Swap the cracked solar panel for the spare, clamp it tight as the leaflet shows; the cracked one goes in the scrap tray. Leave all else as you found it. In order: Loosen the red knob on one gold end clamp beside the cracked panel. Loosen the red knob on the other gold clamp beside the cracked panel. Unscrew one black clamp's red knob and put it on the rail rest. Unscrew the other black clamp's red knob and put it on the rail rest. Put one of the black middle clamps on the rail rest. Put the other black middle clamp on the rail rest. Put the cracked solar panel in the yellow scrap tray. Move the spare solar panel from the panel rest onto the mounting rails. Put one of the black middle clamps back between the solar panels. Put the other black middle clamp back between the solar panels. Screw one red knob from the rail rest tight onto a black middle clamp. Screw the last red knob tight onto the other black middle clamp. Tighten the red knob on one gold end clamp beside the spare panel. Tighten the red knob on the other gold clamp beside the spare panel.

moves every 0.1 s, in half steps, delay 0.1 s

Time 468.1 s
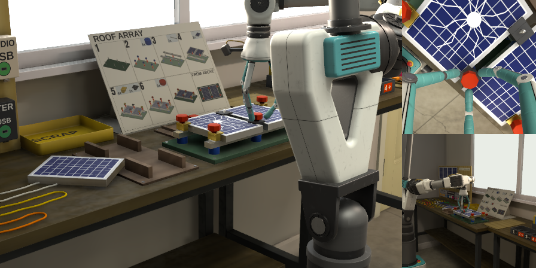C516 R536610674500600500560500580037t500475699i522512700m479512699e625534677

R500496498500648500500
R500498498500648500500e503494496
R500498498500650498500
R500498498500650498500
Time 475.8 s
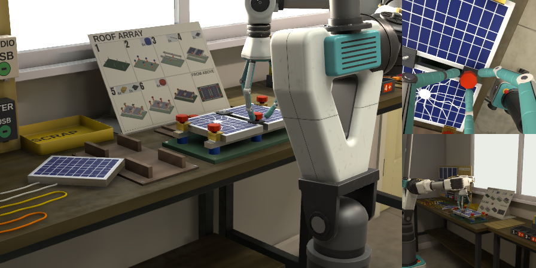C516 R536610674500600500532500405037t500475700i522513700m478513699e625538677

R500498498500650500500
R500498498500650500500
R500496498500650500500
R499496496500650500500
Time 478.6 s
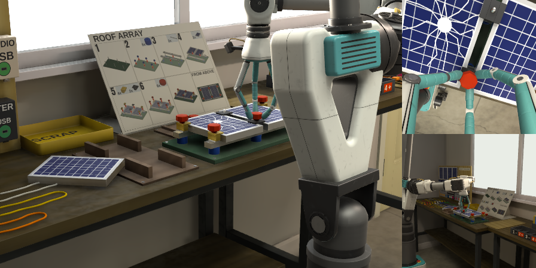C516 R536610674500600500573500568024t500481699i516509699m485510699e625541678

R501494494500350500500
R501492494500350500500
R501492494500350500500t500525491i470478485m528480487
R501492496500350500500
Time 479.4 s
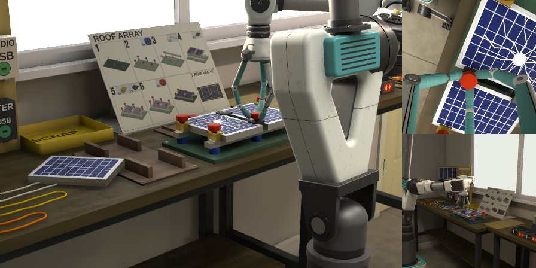C516 R536610674500600501434499575024t500481699i516509699m485510699e625540678

R503494496498416500500t500499500i501500500m500501500
R501494496500452500500t500499500i502500500m499501500
Rt500498499i502500499m500501499
Rt500498499i502500499m499501499
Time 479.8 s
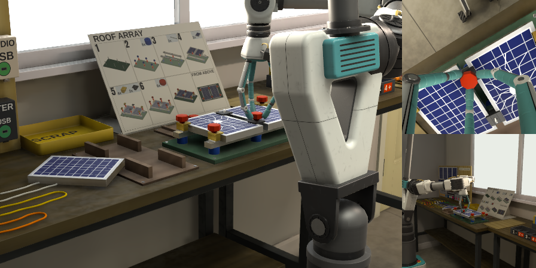C516 R536609674500600500404500529029t500479699i518511700m482512700e625539678

Rt500497499i502501499m499501499
Rt500498500i502501500
R500498498500504500500t500500501
R500498498500524500500t500500501i501501501m499500501
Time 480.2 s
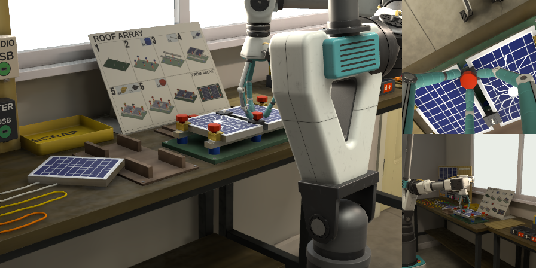C516 R536609674500600500403500526034t500476698i520511699m481513699e625539678

R500498498500550500500t500499501m498500501
R500498498500588500500i501501500
R501498496500618500500
R501498496500638500500m499500500
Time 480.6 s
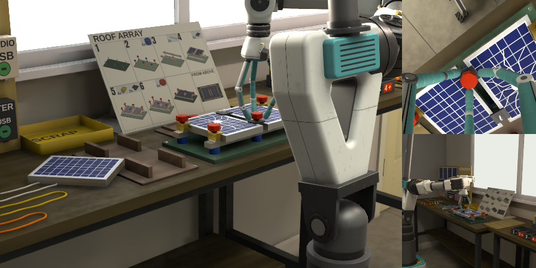C516 R536609674500600500412500547036t500475699i521512700m479513700e625539678

R501498496500646500500
R500498498500648500500
R500498498500648500500
R500496498500650500500
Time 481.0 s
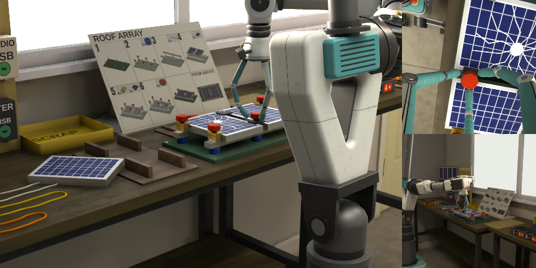C516 R536610674500600500470500595037t500475699i522513699m478513700e625540678

R501496496500650500500
R499496496500650500500
R499498496500650500500
R498498498500650500500
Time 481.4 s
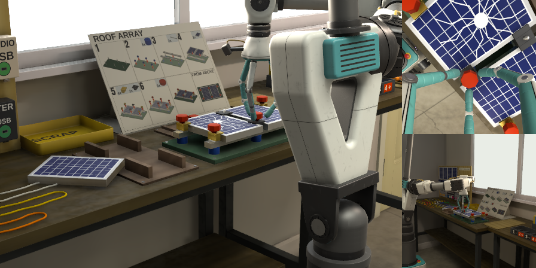C516 R536609674500600500550500586037t500475699i522513699m478513700e625540678

R500498498500650500500
R500498498500650500500
R501498496500648500500
R499498496500648498500
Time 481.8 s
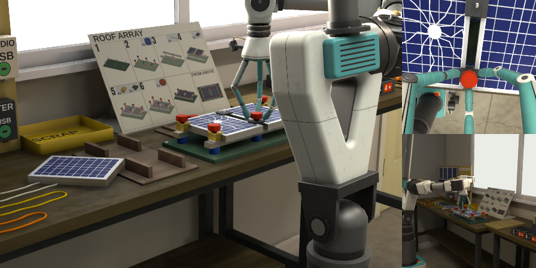C516 R536610674500600500598500521037t500475699i522513699m478513700e625541678

R499498496500650498500
R498498498500650498500
R500498498500650500500
R500498498500650500500
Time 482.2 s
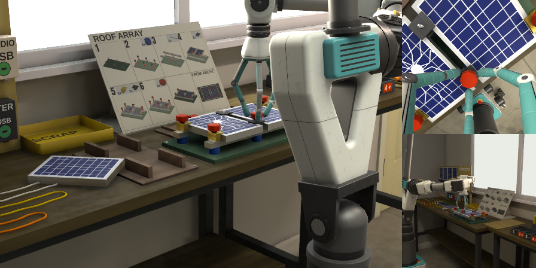C516 R536610674500600500582500442037t500475699i522513699m478513700e625542678

R501498496500650500500
R499498496500650498500
R499496496500650498500
R500496498500650498500
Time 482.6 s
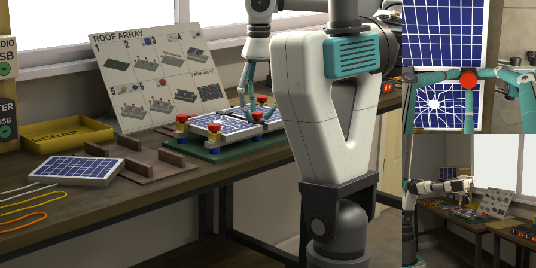C516 R536610674500600500502500400037t500475699i522513699m478513700e625542678

R500498498502650500500
R500498498502650500500
R501498496500646500500t500503500i498499500m503498500
R500498498500626500500t500505500i496498500m505497500
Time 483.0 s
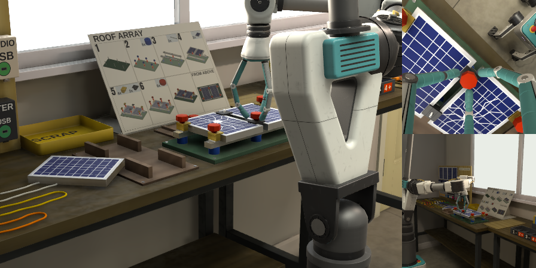C516 R536610674500600500427500432037t500475699i522513699m478513700e625543678

R500498498500596500500t500505500
R498498498500540500500t500505500i496498500m505497500
R499496496500482500500t500505500i496498500m500499499
R499496496500424500500t500500499i496498500
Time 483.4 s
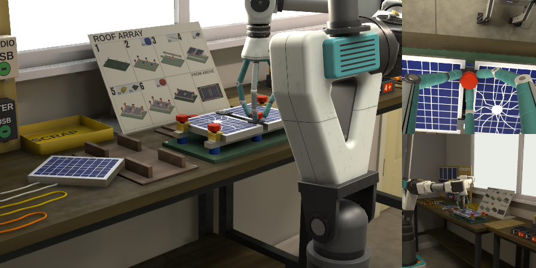C516 R536610674500600500404500473029t500480700i518511699m482512700e625543678

R501498496500386500500t500506498i494496498m508494497
R500498498500364500500t500516495i485489494m521488493
R500498498500354500500t500521493i480485491m526486491e505450493
R500496498500352500500m524487491
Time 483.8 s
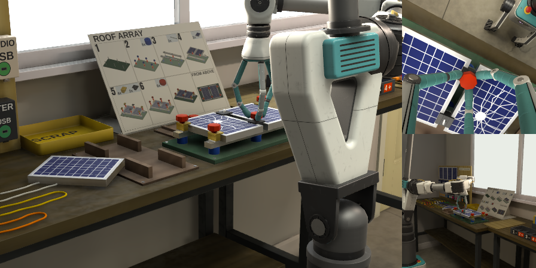C516 R536610674500600500429500430026t500481699i515511699m483510699e624544678

R501494496500348500500i481485491
R501496496500346500500
R501496496500348500500i481485491
R499494496500350502500t500522492i478483489m525485489
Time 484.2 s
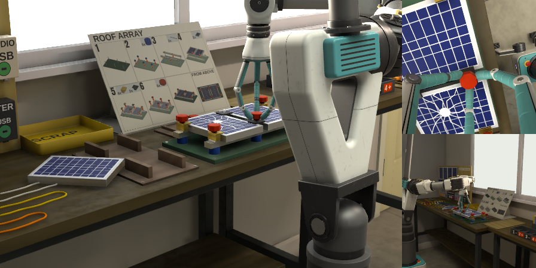C516 R536610674500600500504500400024t500481699i515510699m484510699e625538678

R501494496500350502500t500519493i481484491m522487491
R501494496500350500500t500521493i479484491m523486491
R501494496502350500500t500523492i475482488m526484489
R499494496502350500500t500519493i481485491m521487491
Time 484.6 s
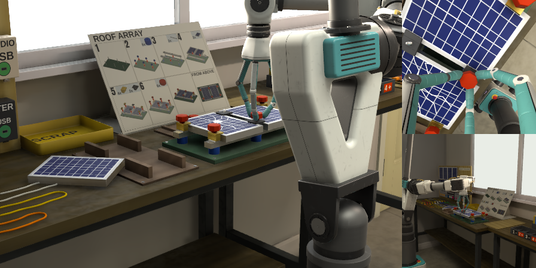C516 R536610674500600500583500444024t500481699i516509699m485510699e625541678

R499494496500350500500t500522492i477483489m524485490
R499494496500350500500t500519494i480484491m520486492
R499494496500350500500
R501494496500350502500t500522492i477482489m523484490
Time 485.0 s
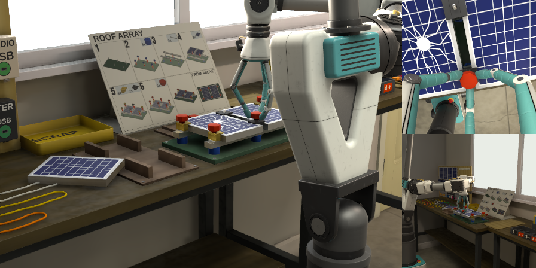C516 R536610674500600500599500513024t500481699i516509699m485511699e624542678

R501494496500350502500t500524491i473480487m526482488e511456492
R501494496500350500500t500527490i470479485m529480486
R501494496500350500500
R501494496500348500500t500526490
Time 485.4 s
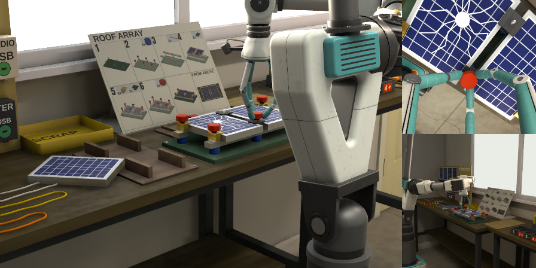C516 R536610674500600500558500582024t500482699i516509699m486511699e625539678

R501494496498350500500i471478485
R501494496500350500500
R501494496500350500500
R501494494500350500500
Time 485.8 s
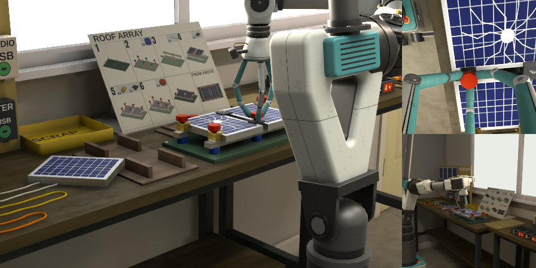C516 R536610674500600500468500595024t500482699i516510699m486511699e625539678

R501494496498354500500t500520493i478483489m521484490
R501494496498372500500t500507498i492494497m507494497
R501494496500398500500t500499500i501500500m500501500
R501494496500436500500t500499500i501500500m499501500
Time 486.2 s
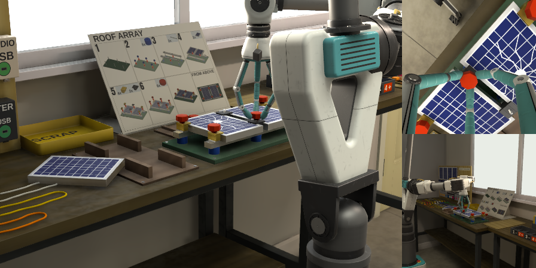C516 R536610674500600500411500545025t500481699i516510699m484511699e625541678

Rt500498500i502500500m499501500
Rt500498500i502500500m499501500e501454494
Rt500496500i503501500m498501500
Rt500497500
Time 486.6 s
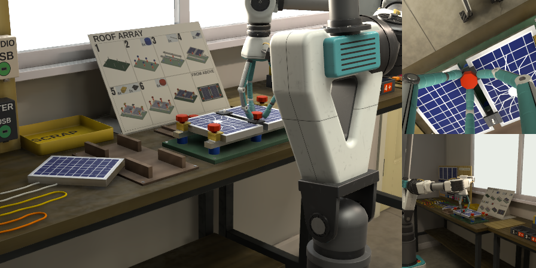C516 R536609674500600500403500526031t500479699i518512699m482513700e625541678

Rt500499500
Rt500499500i501500500m498500500
Ri501500500
Rm498500500
R501498496500512500500
R501498496500534500500
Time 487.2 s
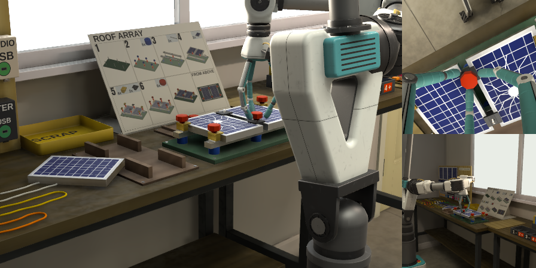C516 R536609674500600500403500526037t500475699i521513699m479513700e625541678

R501498496500568500500
R500498498500602498500m500499500
R498496498500628498500e504494499
R498496498500642498500
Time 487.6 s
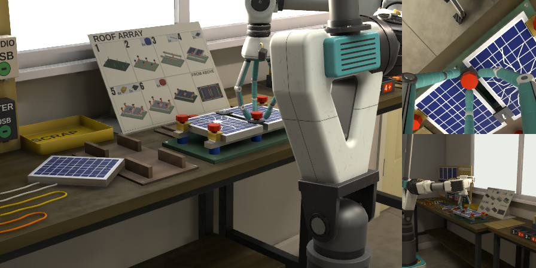C516 R536609674500600500415500553037t500475699i521513699m478513700e625542678

R499496496502648500500
R501498496502650500500
R500498498502650500500
R500498498500650500500e509494497
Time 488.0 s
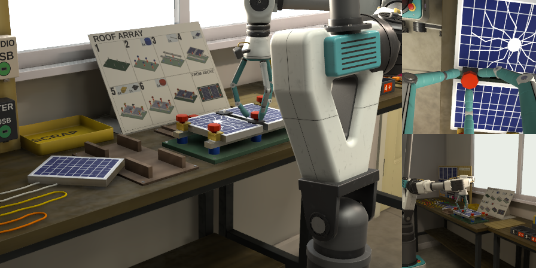C516 R536609674500600500479500598037t500475699i521513699m478513700e625541678

R500498498500650500500
R500498498500650500500
R499496496500650500500
R501496496500650500500
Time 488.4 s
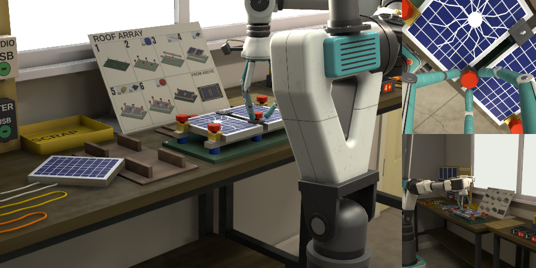C516 R536609674500600500558500581037t500475699i521513699m478512700e625540678

R501498496500650500500e507496497
R500498498500650498500
R498498498502650498500
R499498496502650498500
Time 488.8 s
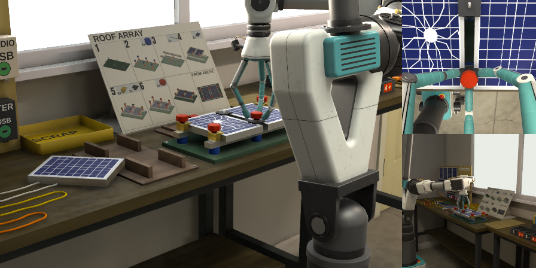C516 R536609674500600500599500511037t500475699i521513699m478512700e625539678

R499498496502650500500e504500499
R501496496500650500500
R500496498500650500500e509494497
R500496498500650500500
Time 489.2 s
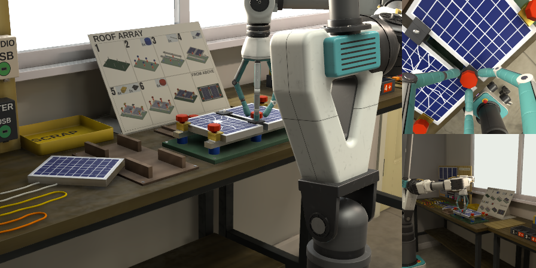C516 R536609674500600500575500434037t500475699i521513699m478512700e625539678

R500498498500650500500
R501498496500650500500
R498498498500650500500e504496499
R498498498500650500500
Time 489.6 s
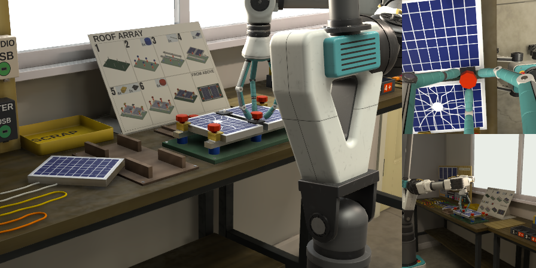C516 R536609674500600500491500400037t500475699i521513699m478512700e625538677

R498498498500650498500
R501496496500650498500
R501498496500636500500t500504500i496497500m505497500e502496498
R501498496500614500500
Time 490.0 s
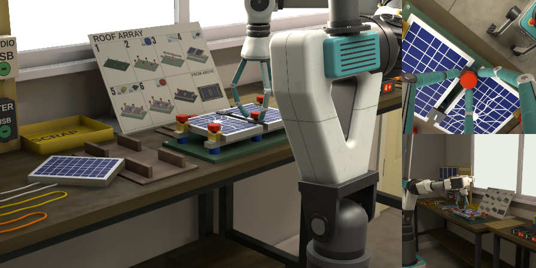C516 R536609674500600500420500439037t500475699i521513699m478512700e625537677

Rt500504500i496498500m505497500
R500496498500512500500t500504500i496498500m501499499
R500496498500452500500t500499500i496498500m500499499
R500496498500404500500t500499500i499500500m501498499
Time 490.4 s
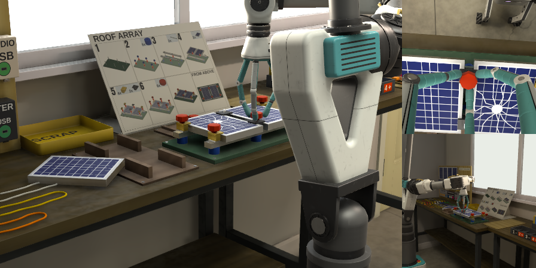C516 R536609674500600500404500472029t500479699i517510700m482512700e625537677

R500496498500374500500t500509497i488492495m514491495e502504500
R500498498500358500500t500518494i479486491m524486491
R500496498500352500500t500516495i480487492m522488492
R499494496502350500500t500517495i478486491m525487491e506502499
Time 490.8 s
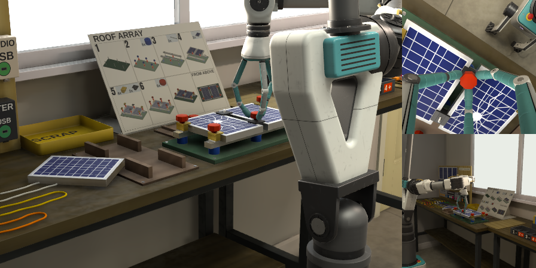C516 R536610674500600500436500423026t500480699i515511699m483509699e625537677

R499494496502350502500
R499494496500350502500
R499494496500350500500m524488490
R498494498500350500500t500519494i476486490m525488490e502506500
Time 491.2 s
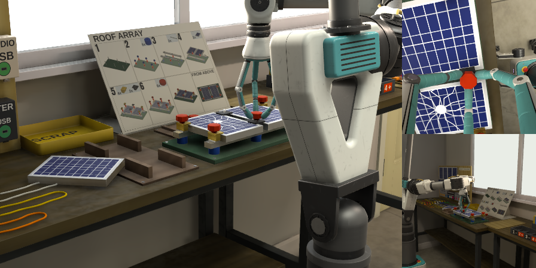C516 R536610674500600500514500401025t500480699i515510699m483509699e625538677

R499494496502350500500t500521493i473484488m529486488
R499494496500350500500t500523492i470483486m532484486
R499494496500350500500t500524491i468482485m533482484e506502499
R499494496500350500500
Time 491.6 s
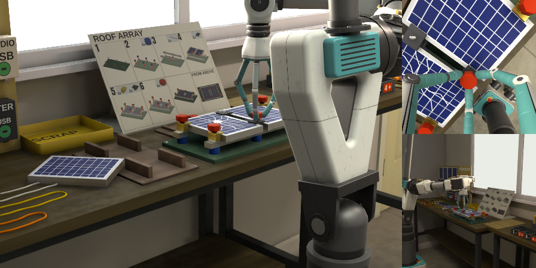C516 R536610674500600500582500443024t500481699i515510699m484509699e625539678

R501492494500350500500
R501492494500350500500
R501492494500350500500
R501492494498350500500e506506499
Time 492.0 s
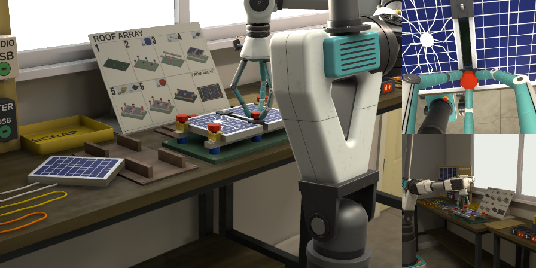C516 R536609674500600500597499523024t500481698i515510699m484509699e624539678

R501492494498350500500e510500498
R501492494498350500500
R501494496500350500500
R501498496500350500500
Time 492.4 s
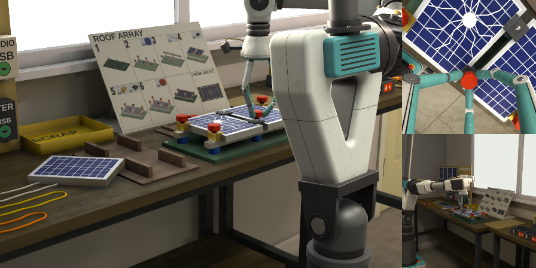C516 R536609674500600500548500587024t500482698i516510699m484510699e624539678

R500500498500350500500e506508499
R500498498498350500500i467483485m533482484
R501498496498350500500
R501496496500350500500
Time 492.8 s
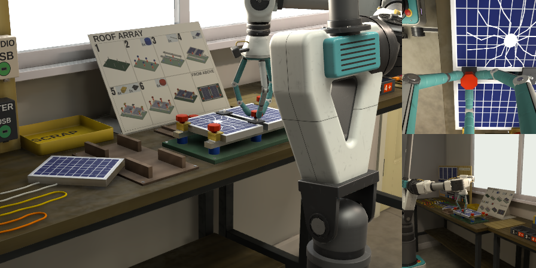C516 R536609674500600500468500595024t500482698i515510699m484510699e625541678

R501496496500362500500e506506499
R500496498500384500500
R500496498500418500500
R500498498500452500500
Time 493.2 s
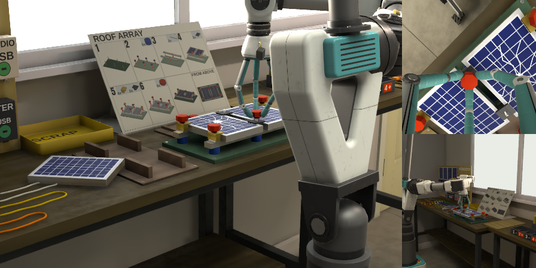C516 R536609674500600500411500545024t500482698i515510699m484510699e625541678

Rt500519494i471485487m530484486
Rt500514496i476489490m525487489
hold
Ri476488491m526487489
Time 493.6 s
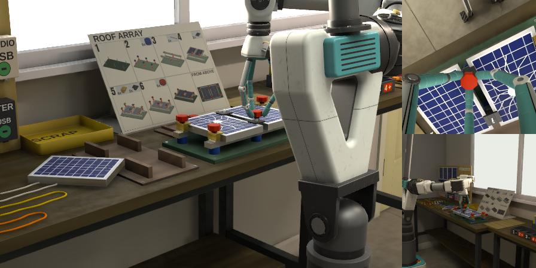C516 R536609674500600500403500525024t500482698i515511699m483510699e625542678

R499496496500504500500
R499484496500524500500
R500472498500550500500
R500458498502584500500e503480496
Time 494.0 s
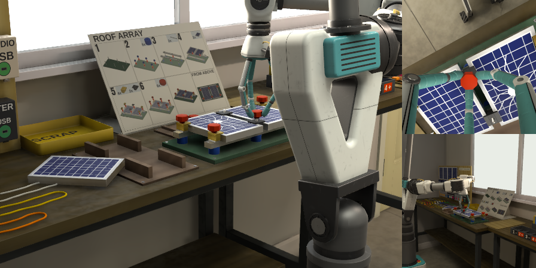C516 R536608674500600500404500528025t500482698i515511699m483510699e625542678

R498454498502612500500
R491456503500630498500
R482464511500638500500t500517495i473487489m530485487
R467474527500640500500t500519494i470485487m533484485e471486508
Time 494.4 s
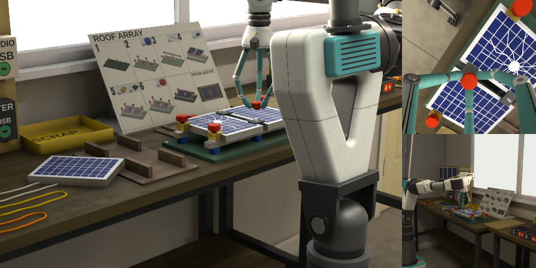C516 R536602674500600500432500573025t500482698i515511699m483510699e624538678

R451482543500640500500t500522493i467483485m536482483e460482510
R435488557500640500500
R423494569502642500500
R416496576502642500500m535482483
